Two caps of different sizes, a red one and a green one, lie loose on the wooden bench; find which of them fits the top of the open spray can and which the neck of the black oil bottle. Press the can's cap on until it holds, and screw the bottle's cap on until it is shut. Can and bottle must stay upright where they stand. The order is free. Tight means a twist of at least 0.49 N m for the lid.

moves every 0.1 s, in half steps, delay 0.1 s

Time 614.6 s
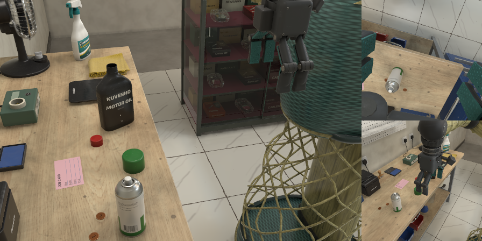C534 R544577402500600501525501403112e512536517

hold
Re507486503
Re520464509
R502498501e528452511
Re532450513
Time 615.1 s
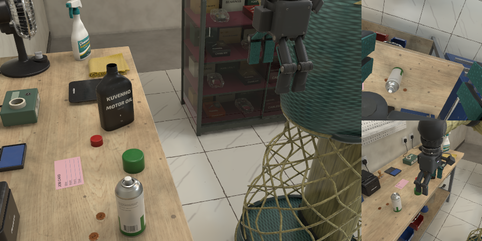C534 R543578402500600501525501403112e514532518

Re534452512
Re535454510
Re538454509
R503498499e532462507
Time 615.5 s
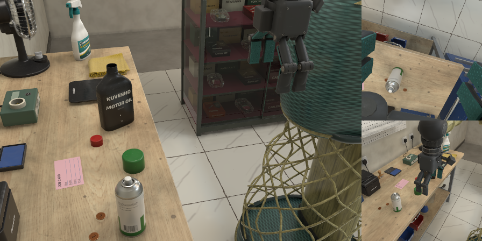C534 R543578402500600501525501403112e521522520

Re516480503
hold
hold
hold
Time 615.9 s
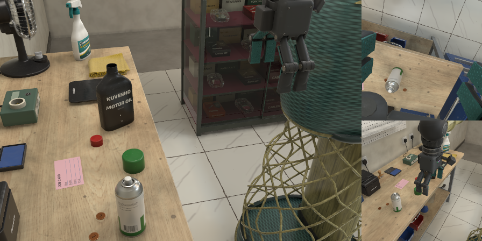C534 R544578402500600501525501403112e525517521

hold
R483516512500500500473
R465534523
R443550535
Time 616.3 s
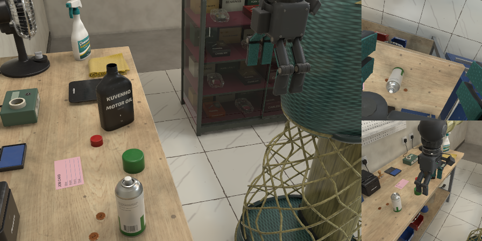C534 R541580404500600501525501403104e524517522

R433562543
R429566546e453522546
R429568546
R429566546
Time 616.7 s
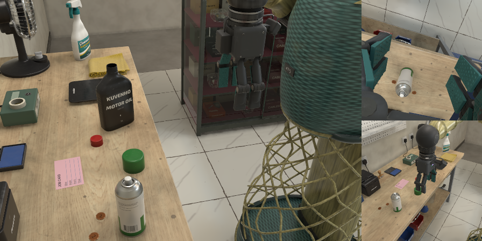C534 R527593413500600500525500403085e514522531

R428568548
R428566548
R429566546499500502500
R429566546e467528542
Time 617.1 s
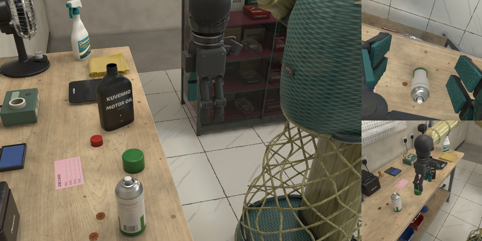C534 R513607422501600500525500403085e504529540

R431566547e469528541
R431566547e468532538
R429568546
R429568546
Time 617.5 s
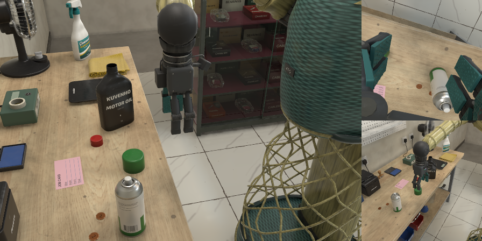C534 R496623434500600500525500403085e497536550

R429568546
R429566546
R432566545
R432570545
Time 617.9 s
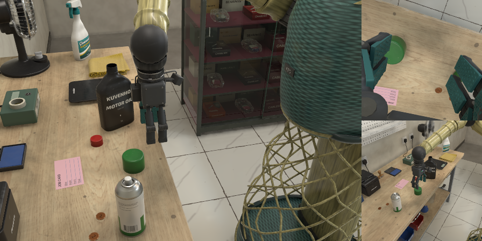C534 R480638444500600500526500403085e490545558

R435572542e480538528
R445570536e483534521
R456562528
R472552517
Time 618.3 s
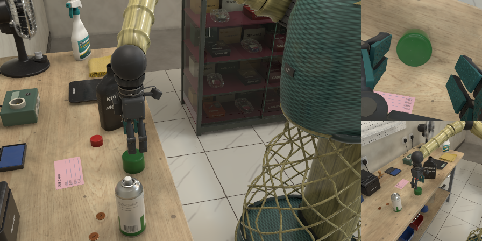C534 R467654453500600500526500403085e485554564

R487540509
R496522503
R500506500
hold
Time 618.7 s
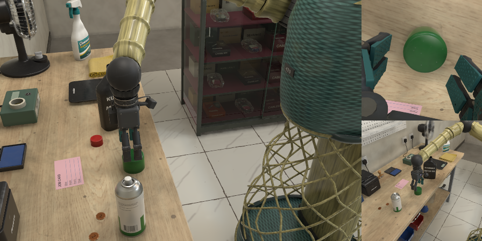C534 R464661454500600500526500403085e483560565

hold
R503516499
R505534498
R505544498
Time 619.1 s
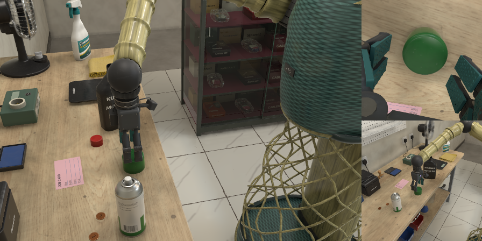C534 R464662454500600500525500403085e482560565

R501542498
R501532498
R500522500
R502512501
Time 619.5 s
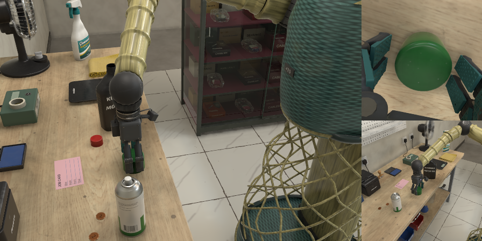C534 R465671454500600500526500403085e481565563

hold
hold
R500498500500500500472
hold
R500500500
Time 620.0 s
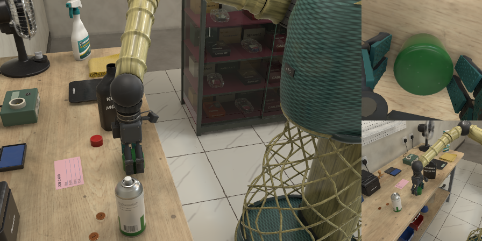C534 R465673454500600500526500403085e481566563

hold
hold
hold
R500500500500500500492
hold
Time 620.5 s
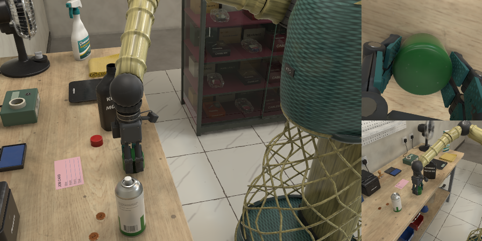C534 R465673454500600500526500403064e481566563

hold
R501476498
R501450498
R502424492
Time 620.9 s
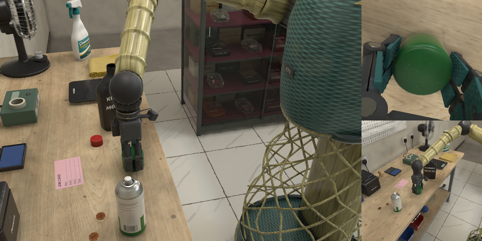C534 R465669454500600500526500403063e481565563

R503410484e517452497
R504404469
R506410456
R508420442
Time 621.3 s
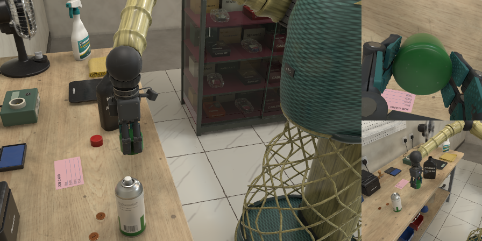C534 R465650449500600500525500403063e484555563

R509428431
R509440420
R510450414
R510458409
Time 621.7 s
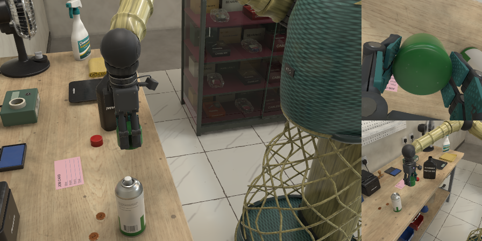C534 R467635433500600500525500403063e489551551

R509464407e530500415
R512468406
R512470406
R510478414
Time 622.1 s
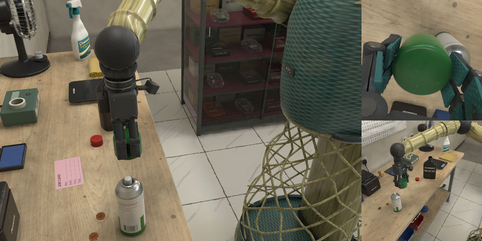C534 R469627413501600501526500403063e495552532

R506488427
R503504448
R502516468
R500514487
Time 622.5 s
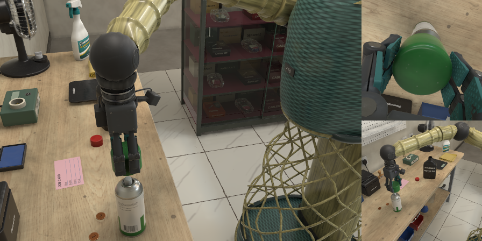C534 R471626399500600501526501403063e501557515

hold
hold
R502498501
hold
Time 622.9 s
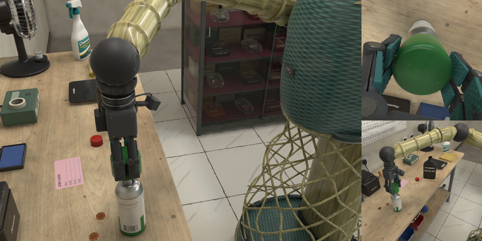C534 R471627398500600500526500403063e502558514

hold
R500516500500500500490
R502530501
R502540501
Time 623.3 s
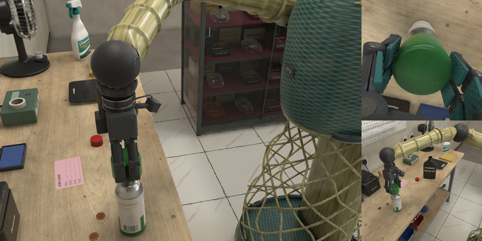C534 R471628398500600500526500403063e502559513

R500542500
R500538500e496514498
R500528500e499508497
R500518500e500504500
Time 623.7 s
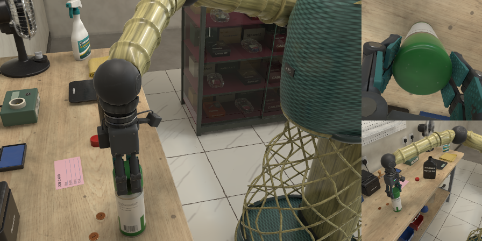C534 R471638398500600500526500403063e500563513

R500514500
R500512500
R500512500
R500518500
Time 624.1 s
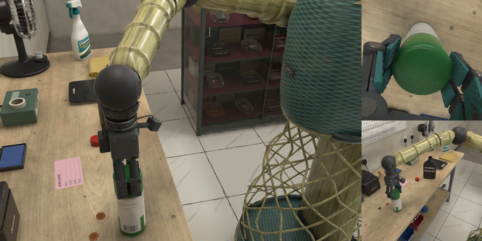C534 R471640398500600500526500403063e500564513

R500522500
hold
hold
hold
R500510500
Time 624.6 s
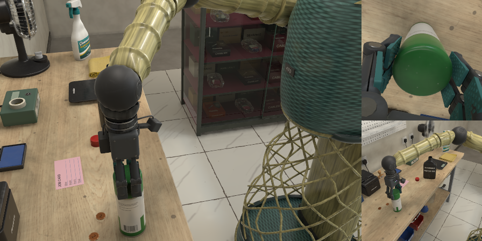C534 R471640398500600500525500403063e500564513

R500502500500500500520
hold
R500500500
hold
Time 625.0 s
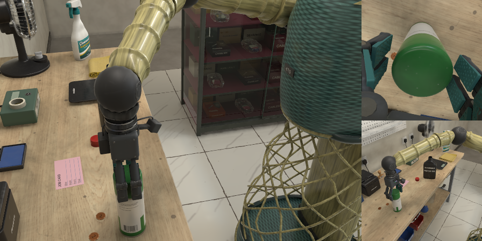C534 R471641398500600500525500403084e500564513

hold
hold
R499474502
R497446507500500500469
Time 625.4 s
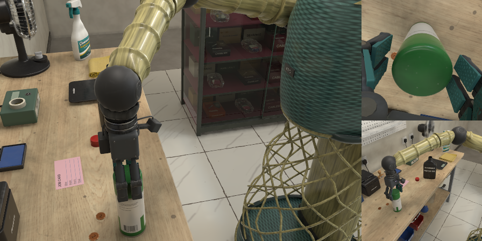C534 R471640398500600500525500403083e500564513

R488426525500502500500
R478426545500506500500
R465454569500514500500
R455488585500522500500e472470577
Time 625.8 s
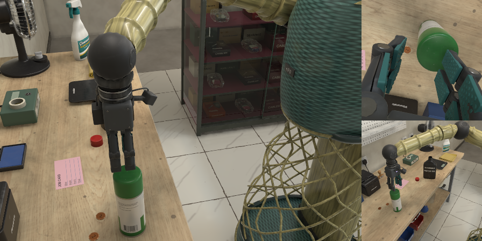C534 R468627403499600500523500403052e499557519

R451518589501526498500e471482579
R452534590501530498500e471492575
R454544587501532498500
R454544587500534500500
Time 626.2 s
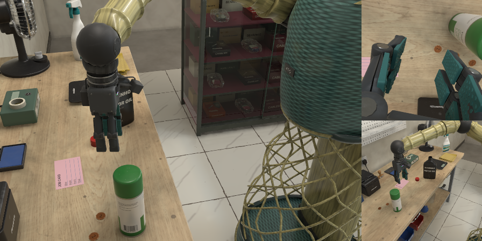C534 R457630425500600500501500400052e493552536

R454544587500536500500
R455542585501536498500
R455544585501534498500e484502561
R453546584500534500500
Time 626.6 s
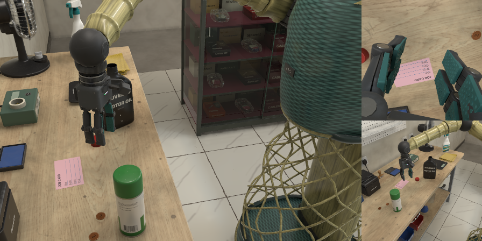C534 R447640443500600500474500403052e487553552

R454544587500534500500
R456546588500532500500
R459548587500528500500
R462550584503522499500
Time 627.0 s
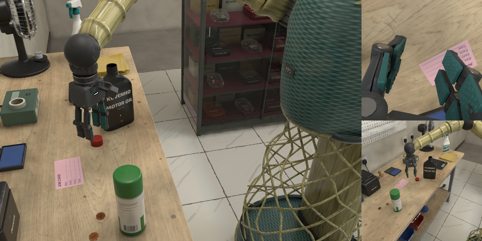C534 R436650463500600499451499413052e484555566

R470550572502514501500
R480548559500508500500e493514539
R494542544e496508527
R502534528
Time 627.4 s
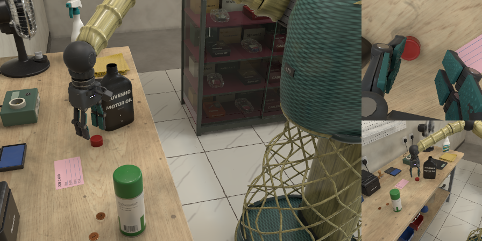C534 R431661478500600500443500418052e482559577

R505520513
hold
hold
hold
hold
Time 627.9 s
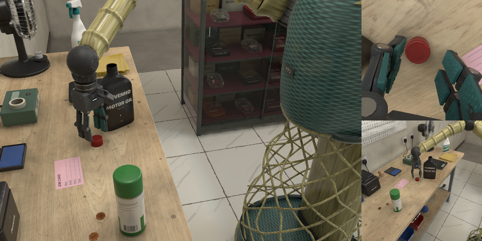C534 R431665480500600500443500418052e482560579

hold
R503514504
R505530507
R504540506
R500538504
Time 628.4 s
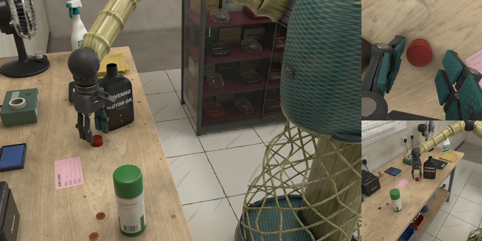C534 R432668481500600500443500418052e481561580

R502530501
R502520501
R502510501
hold
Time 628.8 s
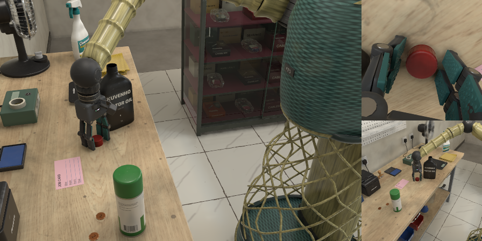C534 R432675482500600500443500418052e480565579

hold
R500500500500502500479
hold
hold
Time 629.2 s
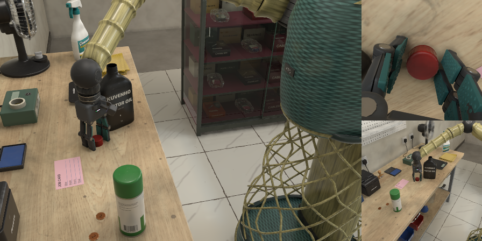C534 R432675482500600500442500418050e480565579

hold
hold
R501502498499500502492
hold
R501502498500500500500
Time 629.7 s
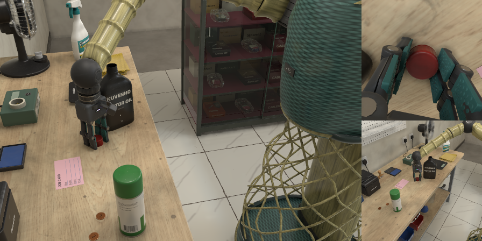C534 R432675482500600500442500418037e480564579

hold
hold
R499478497
R499452497500498500500
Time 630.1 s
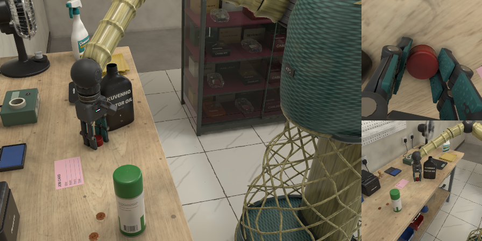C534 R432675482500600500442500418037e480564579

R499424497500492500500
R500408496500486500500
R499402497500478500500
R499408497500470500500e515462511
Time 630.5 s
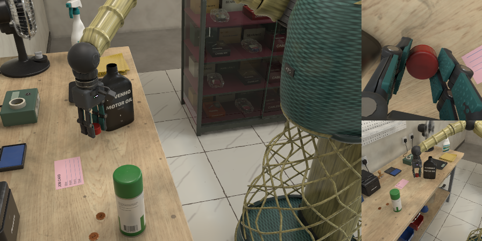C534 R432660481500600500447500415037e482558581

R500416500500468500500
R503422504502468501500
R505426509503466499500
R505430513501466498500
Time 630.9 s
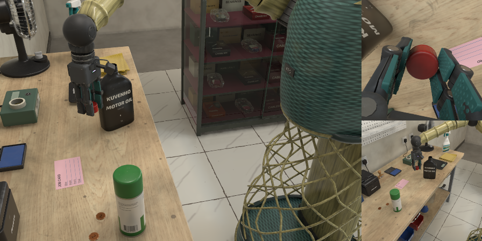C534 R432641481499600500468499405037e485551585

R506432520500468500500
R511436528500468500500
R516438536500466500500
R519442544500466500500
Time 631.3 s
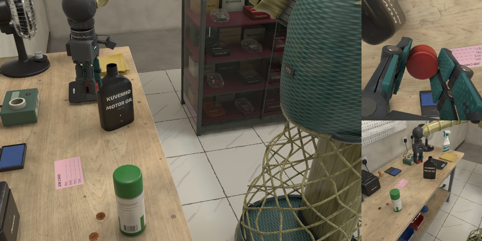C534 R434626486499600500493500400037e488546591

R523446558503468499500
R527452568503470499500
R527462568501476498500
R524476565501484498500
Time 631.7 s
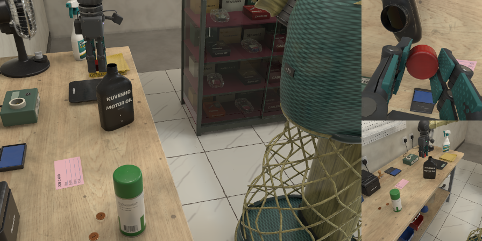C534 R438615496499600500516500401037e492542605

R518498546e516494545
R510516525
R505516509
hold
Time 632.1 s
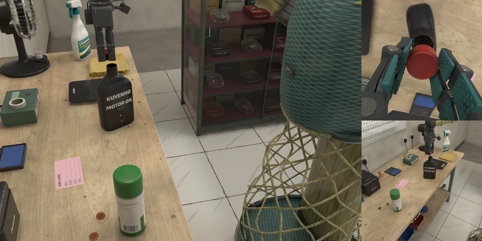C534 R442613508500600500525500403037e495541616

hold
hold
hold
hold
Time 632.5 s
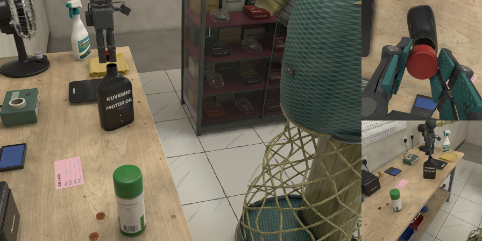C534 R443614509500600500525500403037e495542616

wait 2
R505504498500498500490
R511510501
R510514503
R508516502
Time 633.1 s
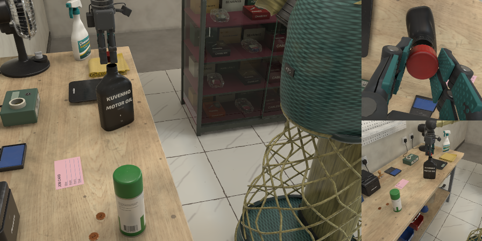C534 R444615509500600500526500403037e495542617

R504518500
R503516499
R501514498
R500514500
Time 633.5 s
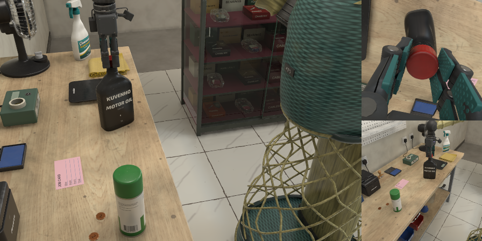C534 R445618509500600500526500403037e494543617

hold
hold
hold
hold
